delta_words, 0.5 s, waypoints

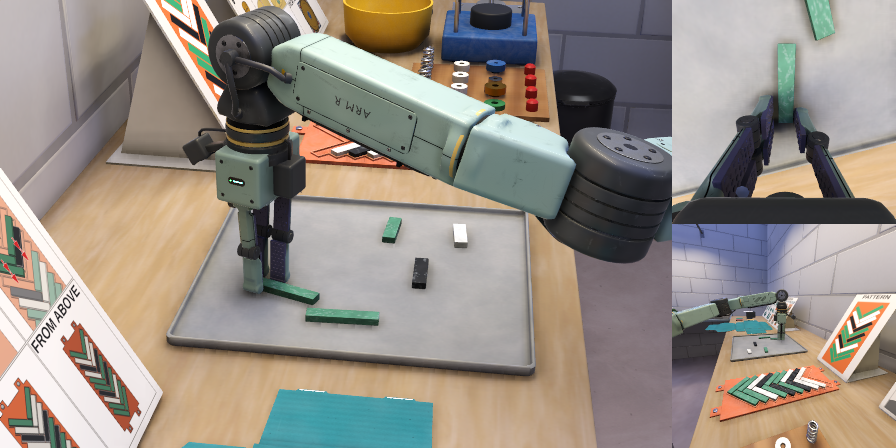R -76 561 974, 0 100 0, -46 0 -89, 21. Base. Camera 586, 0 46 89, 100 -1 0

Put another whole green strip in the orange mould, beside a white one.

R right 0 tipaway 0 close 21
